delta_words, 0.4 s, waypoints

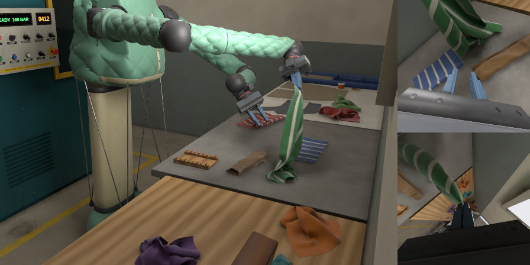R 373 285 1389, -2 58 -81, 76 -52 -39, 2. L 274 459 1512, 52 66 -54, -85 47 -24, 29. Base. Camera 1393, 1 32 95, 100 -2 0

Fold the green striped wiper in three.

R left 9 up 18 near 5 tipnear 7 ccw 9 tipleft 4 close 2 L left 3 up 4 away 6 tipnear 3 ccw 2 tipleft 1 B500500500
